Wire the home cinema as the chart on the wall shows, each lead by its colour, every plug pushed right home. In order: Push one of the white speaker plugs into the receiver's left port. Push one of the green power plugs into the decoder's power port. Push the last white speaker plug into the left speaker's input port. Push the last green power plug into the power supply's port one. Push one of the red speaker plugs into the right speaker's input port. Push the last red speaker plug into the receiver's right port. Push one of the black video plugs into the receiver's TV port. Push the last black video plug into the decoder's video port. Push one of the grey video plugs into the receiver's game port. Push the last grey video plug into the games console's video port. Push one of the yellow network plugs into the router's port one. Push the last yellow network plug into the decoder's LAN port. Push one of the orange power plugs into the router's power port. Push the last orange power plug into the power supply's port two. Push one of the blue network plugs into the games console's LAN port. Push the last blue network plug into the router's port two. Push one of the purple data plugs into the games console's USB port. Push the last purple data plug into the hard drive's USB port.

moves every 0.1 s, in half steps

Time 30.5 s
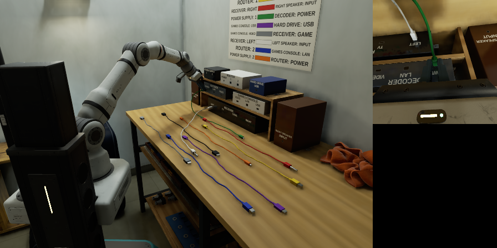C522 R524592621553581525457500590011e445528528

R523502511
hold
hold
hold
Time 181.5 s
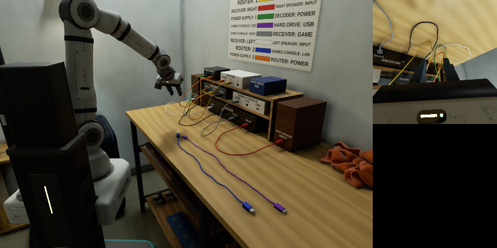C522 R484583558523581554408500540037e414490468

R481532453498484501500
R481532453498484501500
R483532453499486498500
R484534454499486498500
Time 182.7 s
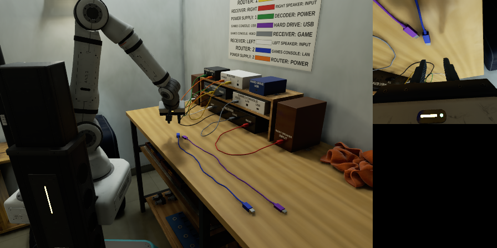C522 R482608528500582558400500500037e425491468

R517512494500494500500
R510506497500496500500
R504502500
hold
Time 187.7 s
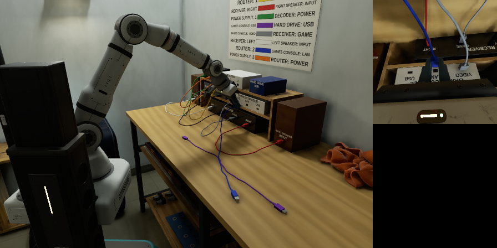C522 R557593535553581525457500590014e451503482

R506500504
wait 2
R500500500
hold
R503500501
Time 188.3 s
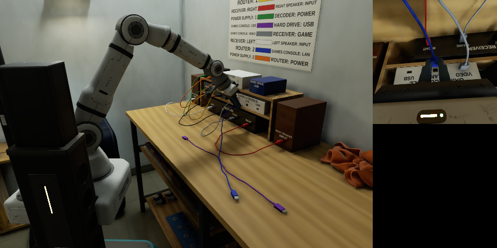C522 R558593535553581525457500590014e452504483

R513500505501500502500
R524500508
R529498510
R527498509
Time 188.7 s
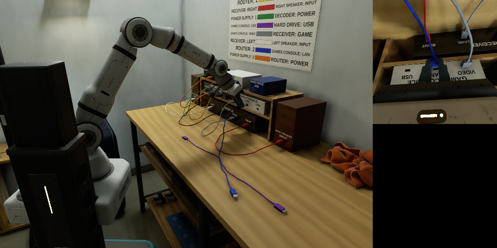C522 R562593537552582525457500590014e455506484

R522498509500500500500
R520500508
R512500507
hold
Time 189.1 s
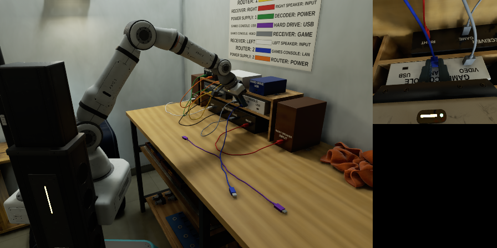C522 R565593538551582525456500590014e458508485

hold
R513500505
R521502510
R521502510
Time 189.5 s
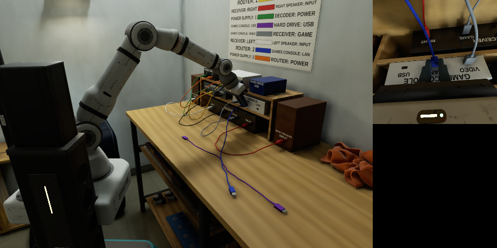C522 R566593539551582525456500590014e459509486

hold
hold
R505502502
R499500498
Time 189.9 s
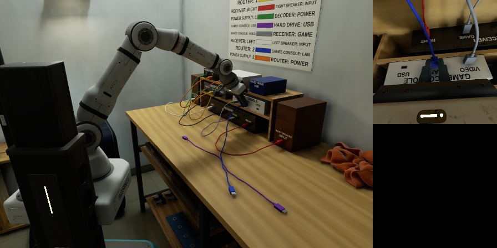C522 R567593539551582525456500590014e459509486

R496500497
hold
hold
R499500498499500503515
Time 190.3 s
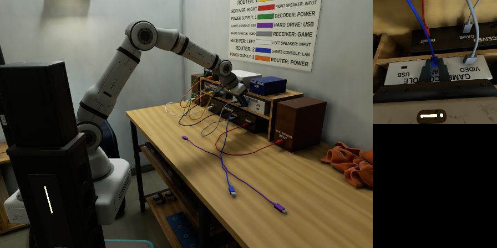C522 R567593539552582526456500590014e459509486

R500500500
hold
hold
hold
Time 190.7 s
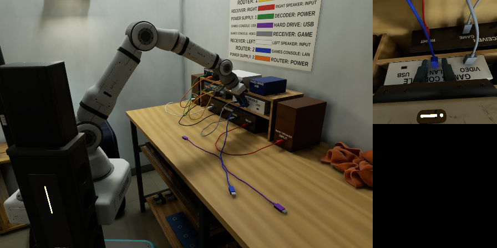C522 R567593539551582525456499590029e459509486

R486478494500502500507
R470458484500504500508
R448440472501516497500
R438442461500530500500
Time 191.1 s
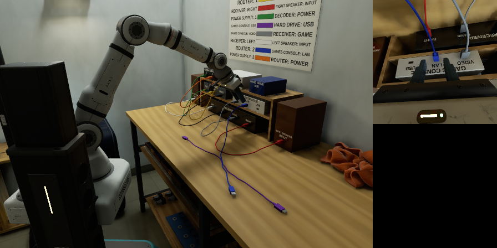C522 R559585535554582522463499593037e452504483

R438454448500538500500
R449474434500542500500
R465498419500542500500
R475512410498542501500
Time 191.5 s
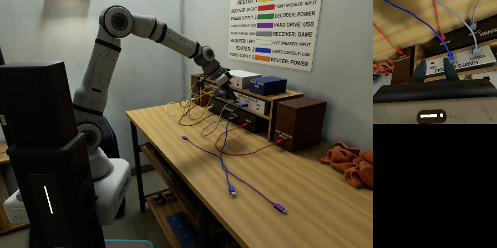C522 R550580521558582506491499600037e440497478

R482524400499542503500
R483526399498542501500
R483528399498542501500
R483528399500542500500
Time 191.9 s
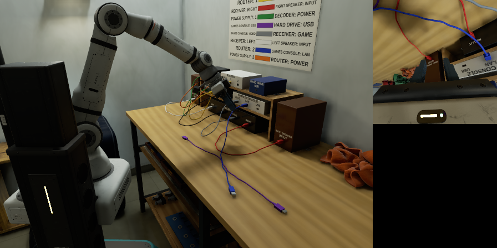C522 R546586500556582488521500598037e437495474

R482528397500542500500
R482528400500542500500
R482528400498542501500
R482528400498542501500
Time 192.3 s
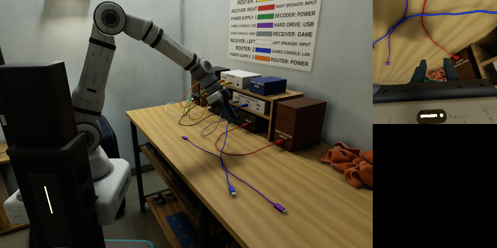C522 R543591482552582475545499589037e437495470

R481528398498542501500
R480526401500542500500
R480528401500542500500
R480528401500542500500
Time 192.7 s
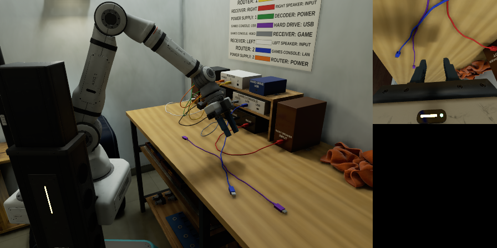C522 R538597459540582459572499570037e439495467

R480528401498542501500
R480526401498542501500
R478526402498542501500
R478528402500542500500
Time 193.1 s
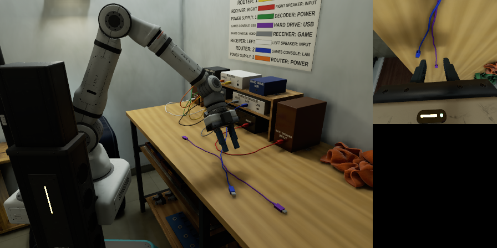C522 R534603439526582449589500546037e444497463

R479528403500542500500
R480526405500540500500
R482522418498536501500
R484518432498530501500
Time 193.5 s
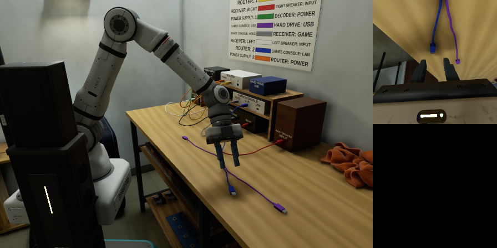C522 R530607422513582444597500523037e451500457

R489514452500522500500
R491510464500516500500
R494506479
R497504490500504500500
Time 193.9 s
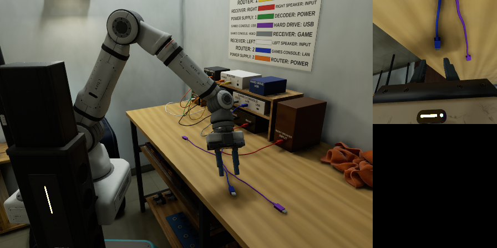C522 R528610414506582443599500511037e454502454

R498500496500502500500
hold
R500500500
hold
R503506501500500500495
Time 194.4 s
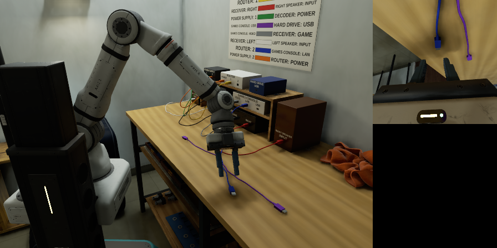C522 R528610414506582443600500510037e454502454

R510534502500502500500
R515562504
R515564504498502501500
R505544502
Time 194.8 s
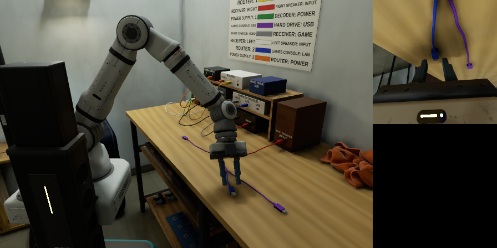C522 R531620414504582443600501508032e461506454

R501524502
R500516500
hold
hold
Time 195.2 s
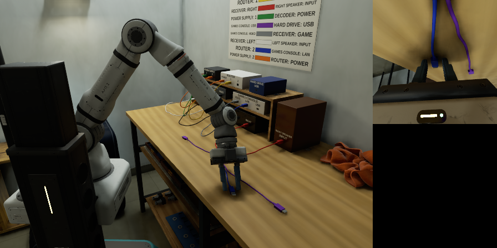C522 R531624414504582442600500508032e464508454

hold
R500500500502500499468
hold
R500500500500500500500
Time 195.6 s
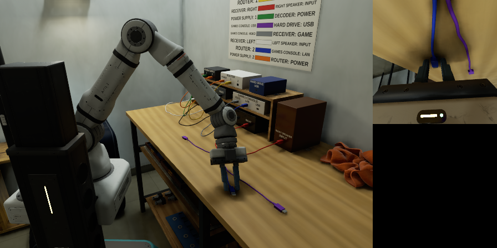C522 R531624414505582443600500508025e464508454

hold
hold
hold
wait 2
R501476506
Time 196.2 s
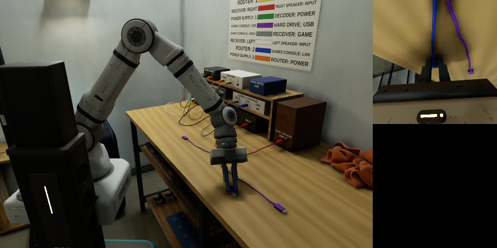C522 R531623414505582443600500508014e464508454

R503452519500496500500
R504440545500484500500
R505444569500472500500
R505452587500464500500
